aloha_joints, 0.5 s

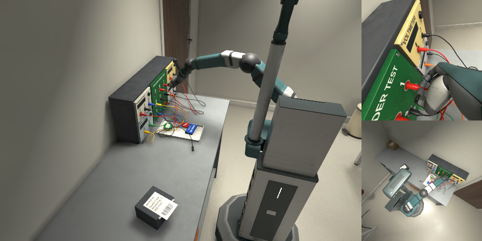R joints -72 47 63 36 101, 264 738 184, -40 70 -60, 81 -3 -58, 0, tips 17 37 105, 19 52 107, 6 45 62. Torso joints 620. Base. Camera -973 263 857, 78 24 -58, 30 -95 0
[-1.262, 0.817, 1.097, 0.632, 1.758, 0.00, 0.017, 0.037, 0.105, 0.019, 0.052, 0.107, 0.006, 0.045, 0.062, 0.620, 0.000, 0.000, 0.000]

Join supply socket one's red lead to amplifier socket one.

[-1.260, 0.801, 1.118, 0.625, 1.754, 0.13, 0.018, 0.027, 0.107, 0.017, 0.067, 0.108, 0.006, 0.044, 0.072, 0.620, 0.000, 0.000, 0.001]
